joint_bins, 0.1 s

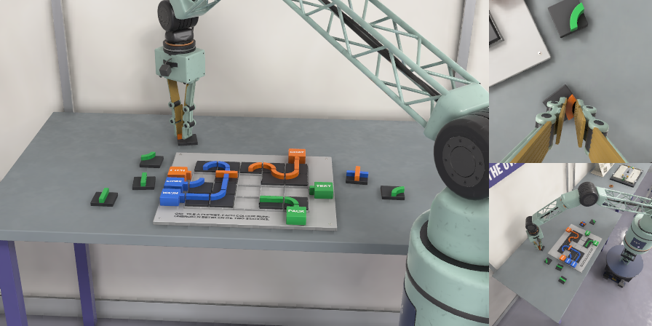R joints 50 65 59 0 56 -108, 686 -787 37, 0 0 -100, 85 -53 0, 16. Torso joints 164. Base. Camera 355 1166 926, 7 -89 -45, -100 -8 0

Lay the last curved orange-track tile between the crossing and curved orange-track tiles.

128 123 135 128 126 130 0 128 128 128 128
